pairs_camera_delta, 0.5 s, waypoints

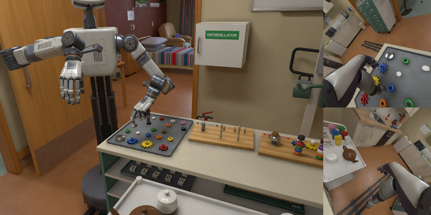R -326 -46 929, 2 92 39, 12 38 -92, 96, tips 15 -12 123, 21 106 124, 4 106 125, -13 107 122, -28 104 102. L -104 74 1220, 2 92 39, 80 -25 55, 66, tips 15 -6 124, 23 -87 125, 7 -88 125, -10 -40 66, -22 -39 60. Base. Camera 640, -2 -92 -39

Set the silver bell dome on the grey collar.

R: position x=+0 y=+0 z=+0 | L: position x=-112 y=+28 z=-2 rotation rx=+0.4 ry=+13.5 rz=+5.6 grip=-1 thumb thumb_x=+0 thumb_y=+0 thumb_z=+0 index index_x=+0 index_y=+0 index_z=+0 middle middle_x=+0 middle_y=+0 middle_z=+0 ring ring_x=+0 ring_y=+0 ring_z=+0 little little_x=+1 little_y=-1 little_z=-1 | base forward=+0 left=+0 turn_left=+0.0
